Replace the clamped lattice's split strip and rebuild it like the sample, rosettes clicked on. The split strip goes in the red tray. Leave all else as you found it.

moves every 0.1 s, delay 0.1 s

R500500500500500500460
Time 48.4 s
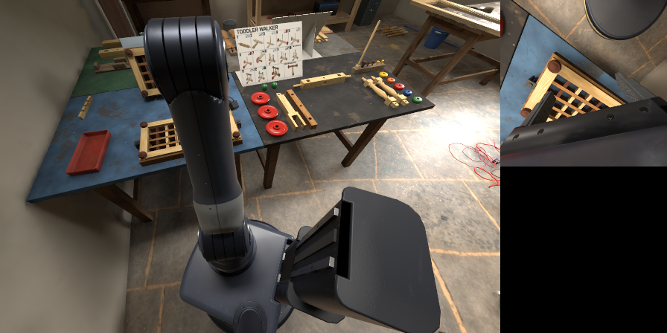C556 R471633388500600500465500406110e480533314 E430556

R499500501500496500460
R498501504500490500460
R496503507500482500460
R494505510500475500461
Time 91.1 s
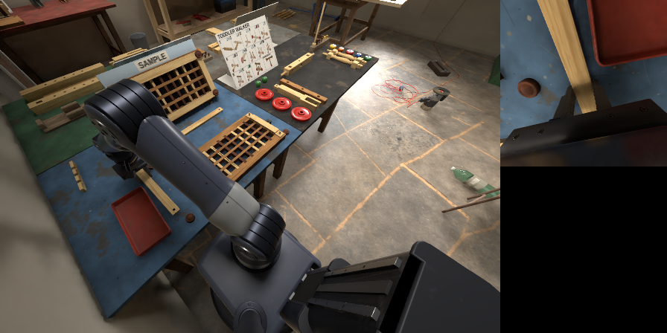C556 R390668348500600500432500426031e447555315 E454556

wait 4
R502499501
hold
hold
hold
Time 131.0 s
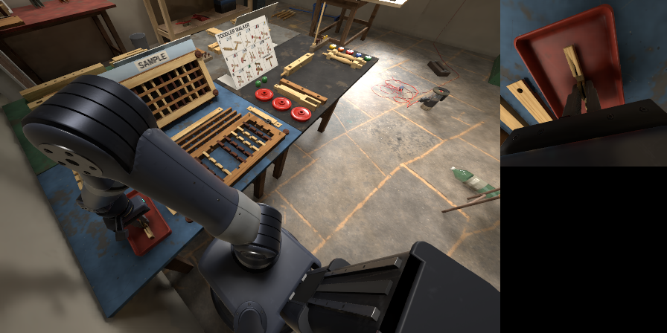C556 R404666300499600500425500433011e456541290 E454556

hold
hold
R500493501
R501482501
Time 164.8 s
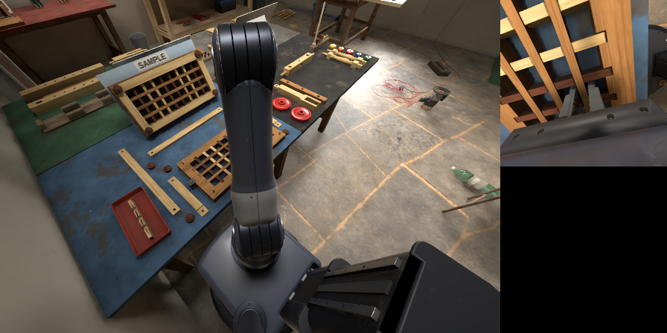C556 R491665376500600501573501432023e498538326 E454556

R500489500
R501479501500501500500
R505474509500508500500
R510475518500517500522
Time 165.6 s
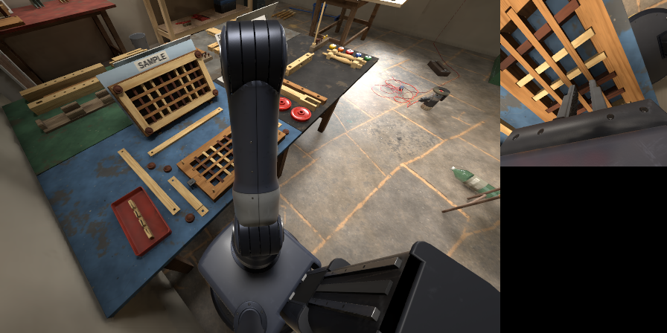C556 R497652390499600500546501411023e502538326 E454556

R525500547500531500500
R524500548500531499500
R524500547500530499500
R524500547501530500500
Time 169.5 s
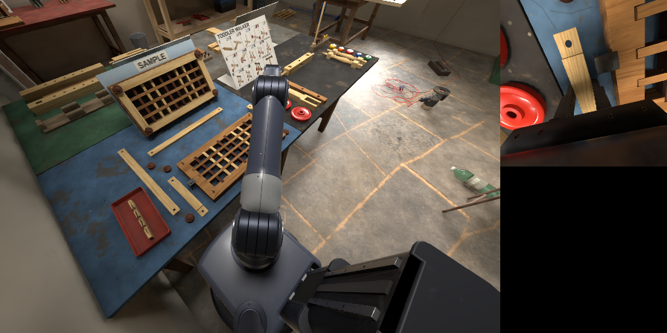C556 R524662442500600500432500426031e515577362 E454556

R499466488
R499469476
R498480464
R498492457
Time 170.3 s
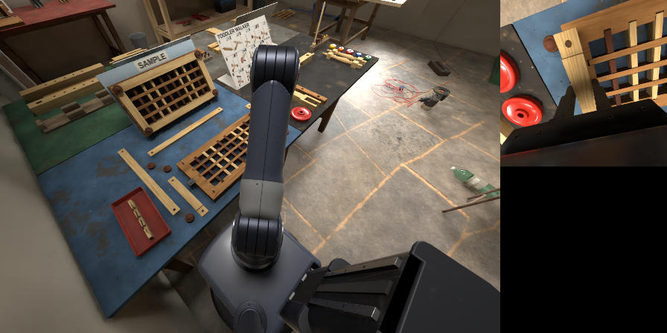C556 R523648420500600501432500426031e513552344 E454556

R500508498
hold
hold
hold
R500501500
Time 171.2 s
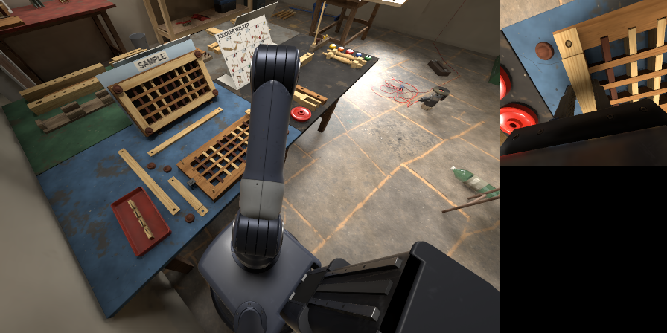C556 R523654418500600500432500426031e513553345 E454556

R501504500
R501504500
R501504499
R500504499
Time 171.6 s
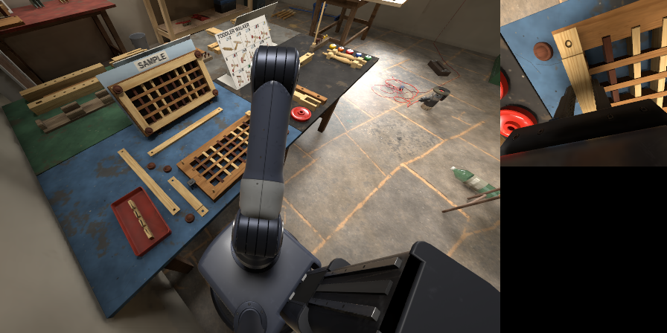C556 R523656418500600500432500426031e513554346 E454556

R500504499
R500504500
R500504500
R500504499
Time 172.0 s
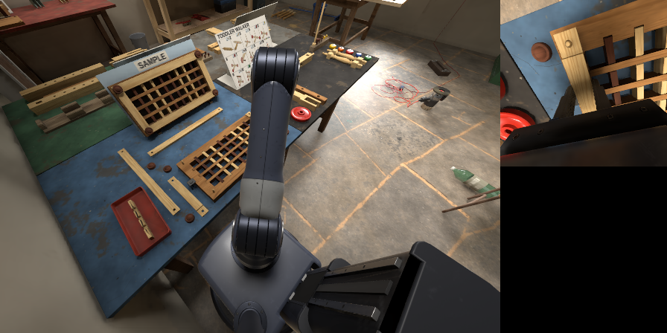C556 R523658418500600500432500426031e514555346 E454556

R500504499
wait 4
R500500500
R500501500
hold
hold
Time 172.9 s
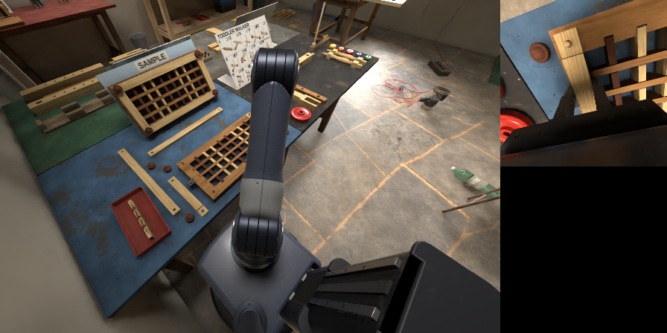C556 R523659418500600500432500426031e514555347 E454556

R500500500500500500515
R500500500500500500514
hold
R500497499
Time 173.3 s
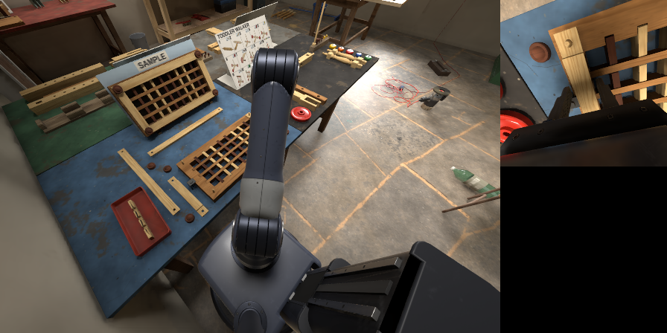C556 R523659418500600500432500427045e514555347 E454556

R499488498
R497480496
R487481484
R476486471
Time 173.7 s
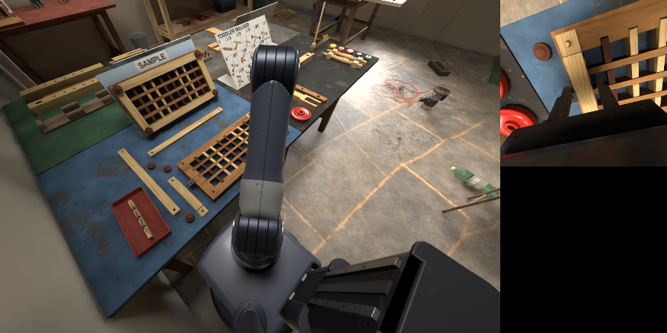C556 R522654416500600500432500427045e513553345 E454556

R469492464
R467496461
R467499460
R467500460
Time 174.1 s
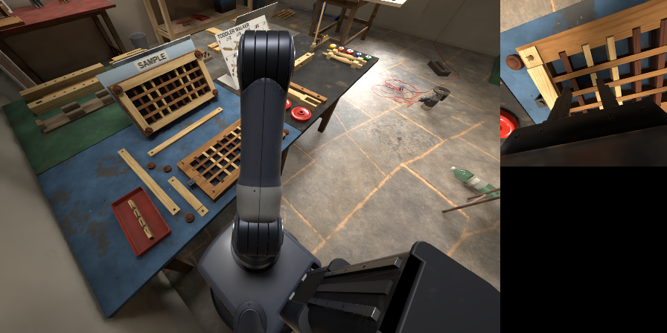C556 R508651401500600501432500427045e507543334 E454556

R467500461
R466499460
R467499461
R467500461
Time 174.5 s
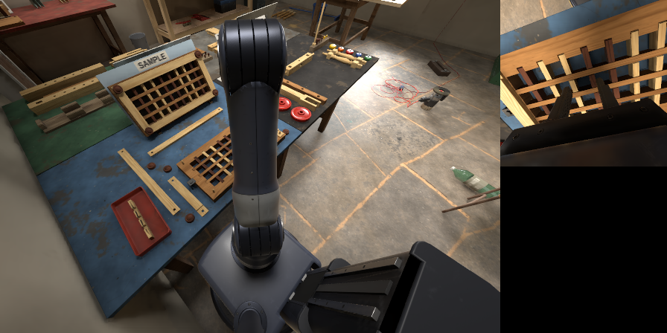C556 R493651384500600501432500427045e501536323 E454556

R467500460
R467499460
R467499461
R467500462
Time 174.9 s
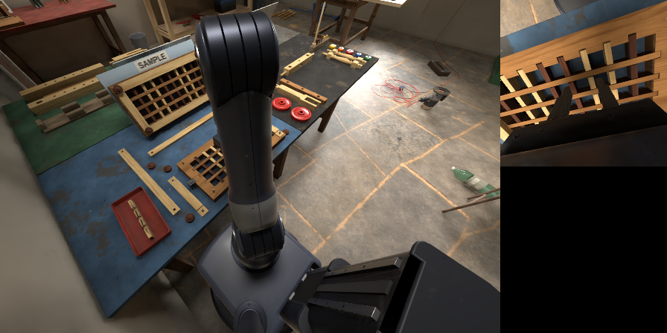C556 R479651366500600501432501427045e496532312 E454556

R467500461
R467500461
R467500461
R467499461
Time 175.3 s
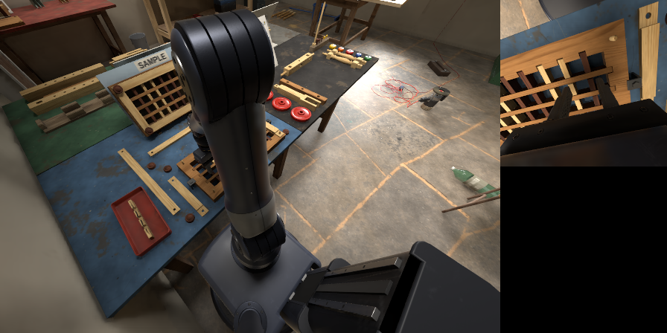C556 R464651349500600501432501427045e493529302 E454556

R466500461
R467501462
R468506464
R471511467
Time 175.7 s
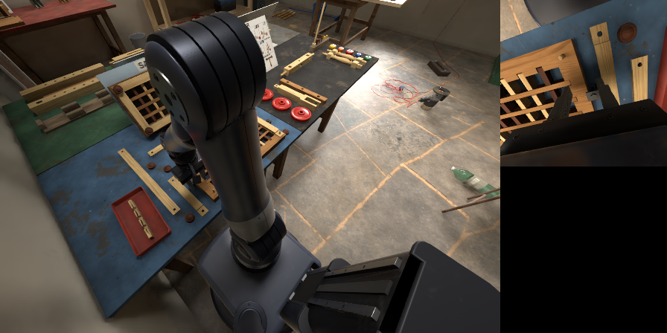C556 R449652332500600501432500427045e490528296 E454556

R481516478
R491516489
R496510497
R499504500
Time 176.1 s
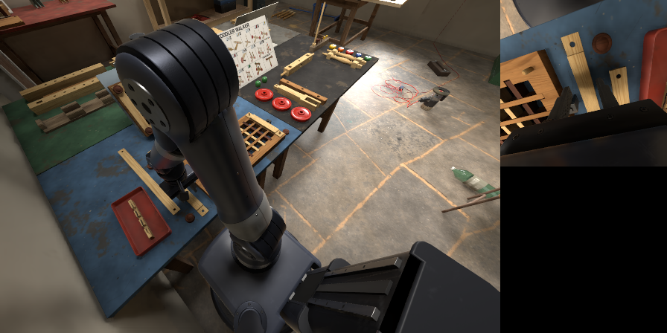C556 R442658324500600500432500427045e482530296 E454556

R500500500500501500500
hold
hold
R501500501
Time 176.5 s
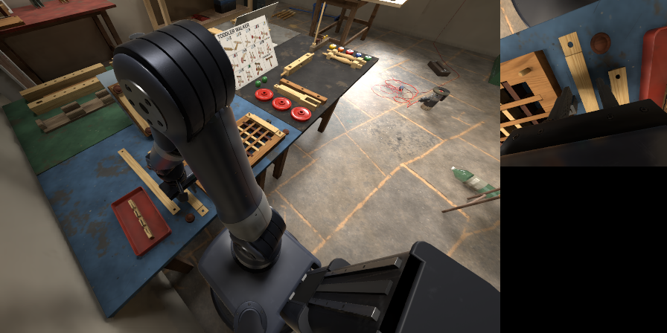C556 R442659324500600500431500427045e481530297 E454556

hold
R501506501
R500516501500499500500
R500521501
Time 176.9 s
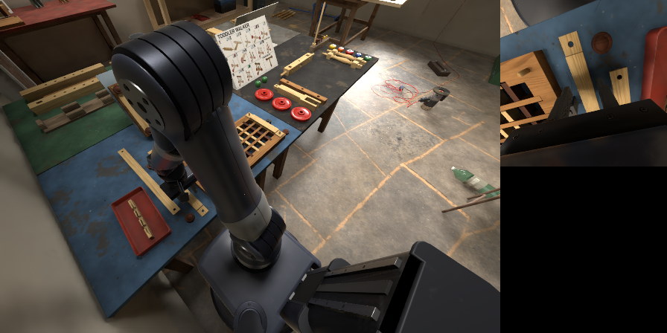C556 R442661324500600500432500427045e480531298 E454556

R500518501
R501511501
R501504500
hold
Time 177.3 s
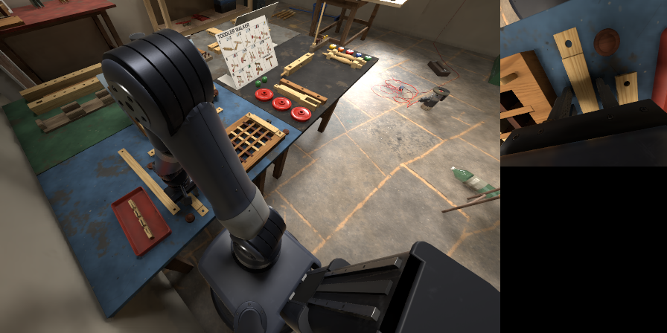C556 R442668325500600500432500427045e474534302 E454556

hold
R501500500500500500473
hold
hold
hold
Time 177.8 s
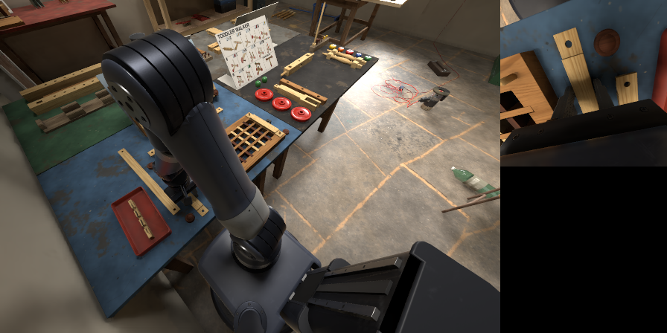C556 R442668325500600500432500427032e474534302 E454556

hold
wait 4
R501500501
hold
hold
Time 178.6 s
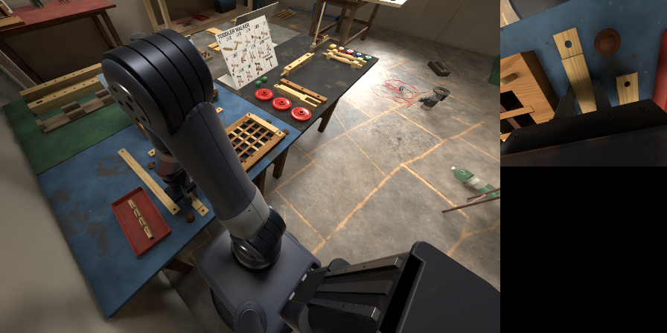C556 R442668325500600500432500427031e474534302 E454556

hold
R500487500
R500474500
R501466500
R503464503
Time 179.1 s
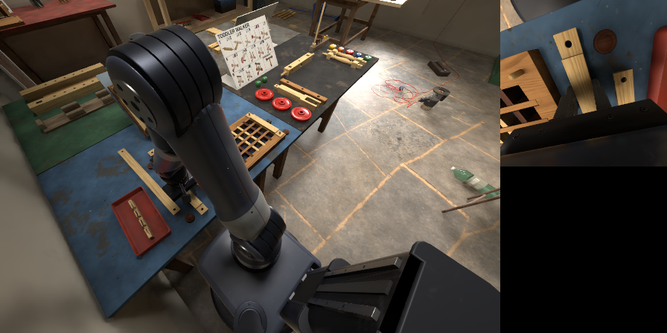C556 R442662325500600500432500427031e479532299 E454556

R510468516
R517475528
R520489535
R521502535
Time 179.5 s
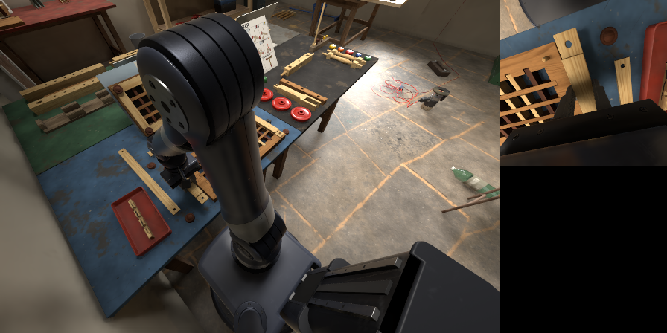C556 R446648331500600500432500426031e490528294 E454556

R514512523
R506515510
R502511503
hold
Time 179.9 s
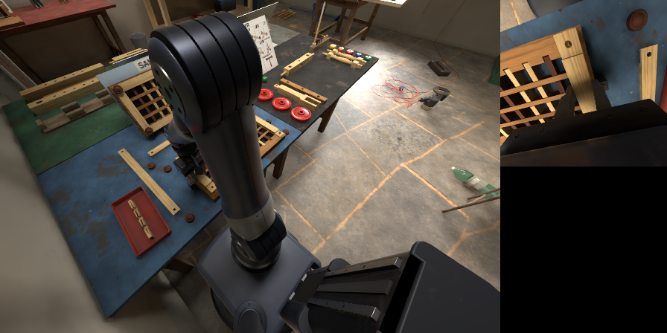C556 R452652341500600500432500427031e488529299 E454556

hold
hold
R500501499
R500502499
